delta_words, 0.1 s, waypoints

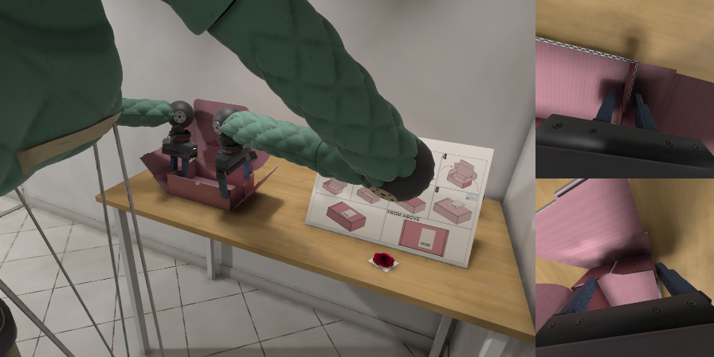R -83 492 954, 7 99 14, -53 16 -84, 104. L -284 522 1064, -7 99 -13, -90 0 44, 30. Base. Camera 562, 1 44 90, 100 -3 0

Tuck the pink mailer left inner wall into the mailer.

R right 1 down 9 near 1 tipnear 2 tipleft 1 close 1 L left 4 up 45 away 6 tipaway 0 close 3 B500500500
